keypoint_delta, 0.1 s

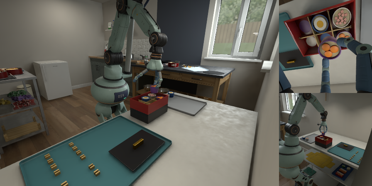R 81 217 778, -8 100 0, 100 8 6, 106, tips 0 -111 126, 31 18 147, -31 18 147. Base. Camera 1194, 0 33 94, 100 0 0

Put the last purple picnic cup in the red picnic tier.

R452501484512500502482500502t500499500i489499498m511499498 B500500500
